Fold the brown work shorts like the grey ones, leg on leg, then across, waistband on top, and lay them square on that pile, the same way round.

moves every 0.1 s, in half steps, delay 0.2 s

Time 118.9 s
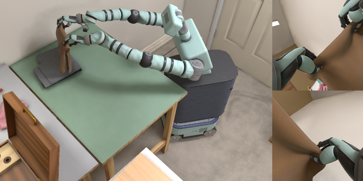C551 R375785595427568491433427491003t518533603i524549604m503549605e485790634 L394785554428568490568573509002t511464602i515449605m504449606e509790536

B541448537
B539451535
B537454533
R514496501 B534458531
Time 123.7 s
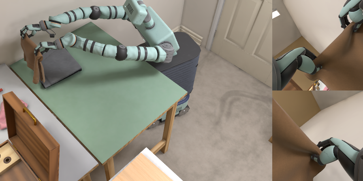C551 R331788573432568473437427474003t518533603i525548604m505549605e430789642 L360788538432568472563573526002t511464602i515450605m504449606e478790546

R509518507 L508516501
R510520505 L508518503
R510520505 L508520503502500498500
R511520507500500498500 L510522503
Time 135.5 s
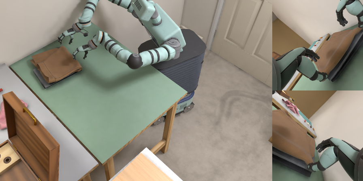C551 R379828610467593487414464464051t512508604i518571605m503571605e439780694 L408827573469594487587533537051t512492604i518429605m504429605e498795536

R504460500505500486500t501496500i500503500m500504500 L511460487507498485500t500504500i500496500m500496500
R502460500507500487500t501498500m500502500 L509462485507498485500t500502500i500498500m500498500
R500462500507502487500t500497500i500503500m500503500 L507464485507498485500t500503500i500497500m500497500
R500464498505502486500t500498500 L508464483507496485500
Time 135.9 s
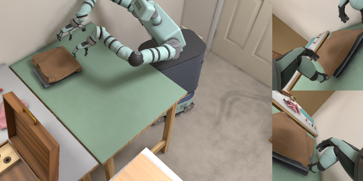C551 R379819610479597492410477463058t513504604i518575605m503575605e440776692 L411818570482598493590519540059t512496604i518425605m504425605e499790537

R502464498505500486500t500497500i500503500m500503500 L508466483505496484500t500503500i500497500m500497500
R500466498505500486500 L508468483505498486500
R500468498505502486500t500497500i500502500 L508470483505498488500m500498500
R500470498505502488500i500502500m500502500 L508472481505498488500t501502500i500498500m500498500
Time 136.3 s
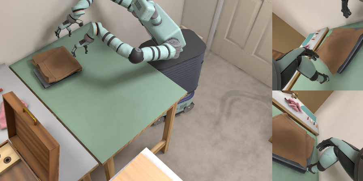C551 R379813610488599495408487463063t513502604i518577605m503577605e441774687 L412812567493600497590508542063t512498604i518423605m503423605e499787540

R500472496505502490500t500498500 L508474483505498488500
R500474496505502490500 L507478485505496488500t500502500
R502478498505500490500t500499500i500501500 L507480485505498490500m500499500
R502482498503500492500t500499500i500501500m501501500 L507482487505498492500t500501500i500499500m500499500
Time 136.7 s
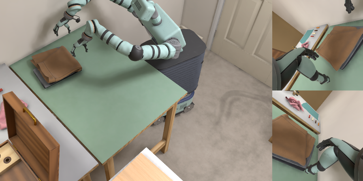C551 R379807609498600500407499464068t513499604i518579605m503579605e442772681 L414806562504600502590496544068t513501604i518420605m503421605e499784542

R500484498503502494500 L507484489503498494500
R500486498503500494500 L505486490503498494500
R502490500m500501500
L504496500
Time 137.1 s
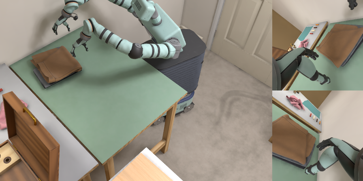C551 R378804609504600502407504464069t513498604i518580605m504580605e443772676 L414804560508600504589491545069t513502604i518420605m503420605e498783545

hold
hold
hold
hold
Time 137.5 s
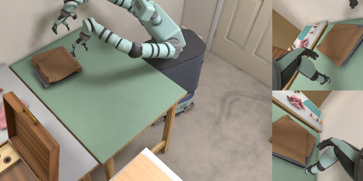C551 R378803609505600502407505464070t513498604i518580605m504581605e443772676 L414803560509599505589489545069t513502604i518420605m503420605e498783545

hold
hold
hold
hold
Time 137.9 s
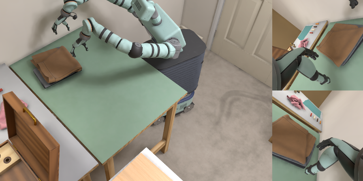C551 R378803609505600502407505464070t513498604i518580605m504581605e443772676 L414803560509599505589489545069t513502604i518420605m503420605e498783545

hold
hold
hold
hold
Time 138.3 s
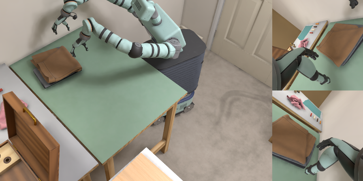C551 R378803609505600502407505464070t513498604i518580605m504581605e443772676 L414803560509599505589489545069t513502604i518420605m503420605e498783545

done
